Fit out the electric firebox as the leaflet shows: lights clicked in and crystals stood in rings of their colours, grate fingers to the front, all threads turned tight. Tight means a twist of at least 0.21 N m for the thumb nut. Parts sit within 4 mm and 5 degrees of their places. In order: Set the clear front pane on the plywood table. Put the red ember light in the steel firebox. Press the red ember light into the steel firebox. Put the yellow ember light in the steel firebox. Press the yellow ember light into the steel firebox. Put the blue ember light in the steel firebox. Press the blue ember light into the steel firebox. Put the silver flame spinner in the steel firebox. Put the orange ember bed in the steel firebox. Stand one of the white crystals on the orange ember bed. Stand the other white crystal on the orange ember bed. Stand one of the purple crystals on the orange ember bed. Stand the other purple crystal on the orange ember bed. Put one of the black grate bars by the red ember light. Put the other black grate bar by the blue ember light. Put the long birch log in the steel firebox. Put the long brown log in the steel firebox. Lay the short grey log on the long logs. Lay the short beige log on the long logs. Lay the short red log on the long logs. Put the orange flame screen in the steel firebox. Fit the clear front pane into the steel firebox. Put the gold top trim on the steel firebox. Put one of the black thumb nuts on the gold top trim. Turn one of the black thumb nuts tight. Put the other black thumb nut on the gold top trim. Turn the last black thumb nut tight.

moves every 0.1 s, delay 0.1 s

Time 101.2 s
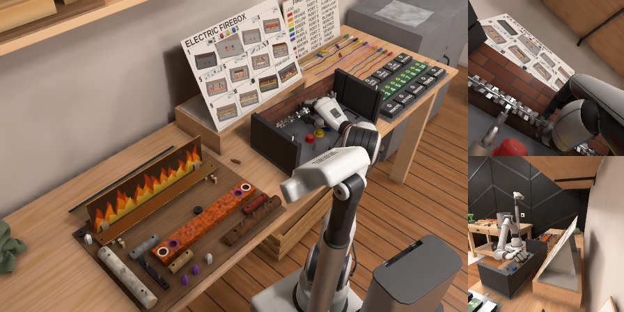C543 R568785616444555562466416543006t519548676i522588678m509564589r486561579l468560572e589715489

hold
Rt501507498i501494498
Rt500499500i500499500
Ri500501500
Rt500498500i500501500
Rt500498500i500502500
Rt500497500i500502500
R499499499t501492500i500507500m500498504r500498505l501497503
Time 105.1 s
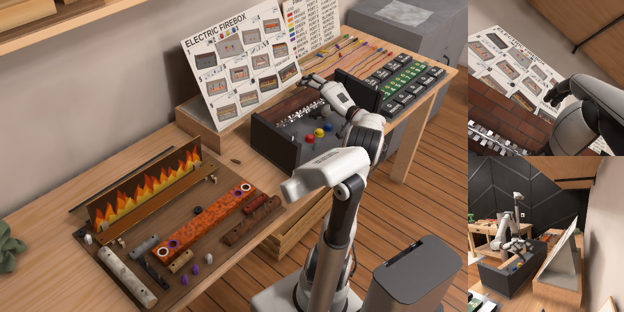C543 R571764613444555562466417543115t522499677i534634678m509635678r486557594l469555585e587706479

Rt500512500i500489500m500488500
Rt500511500i500489500m500488500
R499497499t500510500i500488500m500488500
R499491499t500510500i500490500m500495500e500492500
R499482499i500495500m500495500e500483500
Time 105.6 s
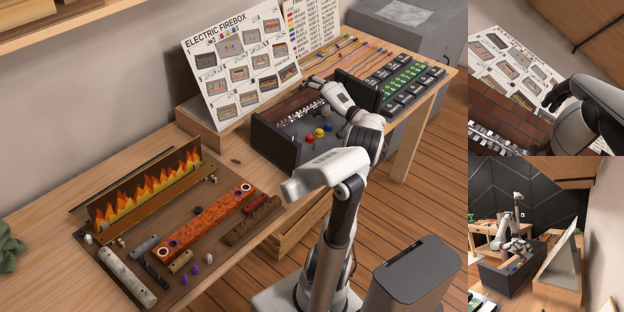C543 R571764613444555562466417543079t522515677i534616678m509615678r486557594l469555585e587706479

R500475499t500502500i500498500e500478500
R500473499t500498500m500499500e499477498
R500475499t500506499i500495499m500497499r500500499l501500499e499478499
R500478498t500515498i499492499m500493498r500500496l501501496e500479500
R500479499t500501500i500499500m500499500r500501500l501500500e500479500
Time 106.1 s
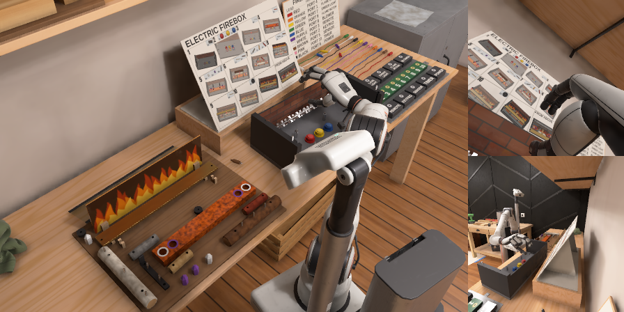C543 R571752613444555562466417543068t522521677i534609678m509611678r486557594l469555584e587695479

R499480499t500496501i500504501r500500501e500480501
R499486499e501483502
Rr500500501l500500501
hold
hold
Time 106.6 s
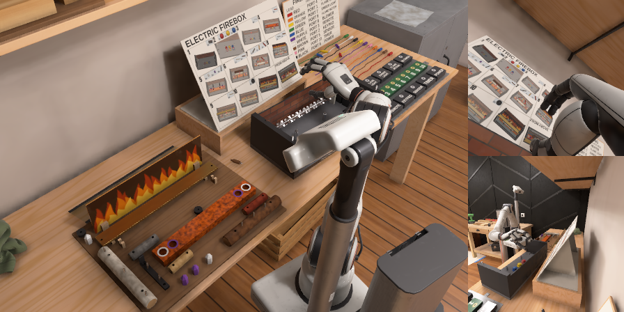C543 R571744613444555562466417543065t522523677i533610678m509610678r486557593l470555584e587686480

hold
hold
B501498500
B505489500
B510475500
